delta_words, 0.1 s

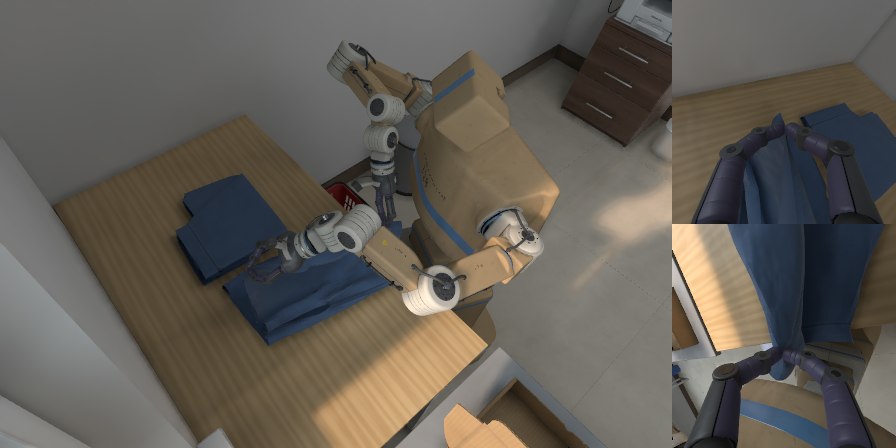R 179 1015 768, 14 90 -41, -29 44 85, 0, tips 0 -9 143, 0 6 143. L -153 937 563, -79 61 -4, -23 -24 94, 0, tips 0 9 143, 0 -7 143. Base. Camera 1157, 4 80 60, 100 -4 0

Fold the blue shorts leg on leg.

R right 4 up 5 near 5 tipnear 1t500527483i500466474 L right 12 up 15 near 13 ccw 2 tipleft 1t500473483i500537473 B500500500
